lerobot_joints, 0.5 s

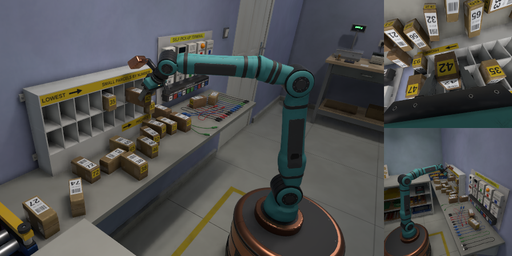R joints -11 5 87 -20 59 38, 818 78 265, 53 -20 -82, 36 93 0, 50. Base. Camera 386 1201 728, 15 -88 -46, -97 -21 9
{"j1.pos": -10.9, "j2.pos": 5.1, "j3.pos": 87.0, "j4.pos": -20.4, "j5.pos": 59.1, "j6.pos": 37.9, "grip.pos": 45, "forward.pos": 0.0, "left.pos": 0.0, "turn_left.pos": 0.0}

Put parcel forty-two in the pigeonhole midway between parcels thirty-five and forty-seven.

{"j1.pos": -7.8, "j2.pos": 11.1, "j3.pos": 79.8, "j4.pos": -18.8, "j5.pos": 58.8, "j6.pos": 34.2, "grip.pos": 42, "forward.pos": -0.1, "left.pos": -0.1, "turn_left.pos": 0.0}
